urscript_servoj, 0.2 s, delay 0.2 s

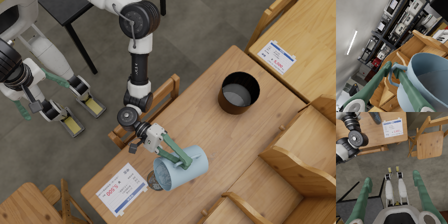R joints 156 7 -99 105 -75 39 -170, 434 -23 499, 0 0 -100, 0 -100 0, 124. L joints 106 11 -136 71 49 -73 -153, 842 153 338, 99 12 9, 14 -44 -89, 3. Torso joints 485. Camera 882 36 1278, -21 20 -96, 70 71 -1
servoj([2.7257, 0.1202, -1.7237, 1.8335, -1.3061, 0.6741, -2.9630]) # right
rq_move(0) # right
servoj([1.8485, 0.1959, -2.3716, 1.2455, 0.8621, -1.2786, -2.6672]) # left
rq_move(248) # left
set_torso([0.485])

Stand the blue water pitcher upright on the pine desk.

servoj([2.7258, 0.1206, -1.7222, 1.8358, -1.3059, 0.6736, -2.9603]) # right
servoj([1.8318, 0.2333, -2.3093, 1.2645, 0.8362, -1.2453, -2.6349]) # left
rq_move(254) # left
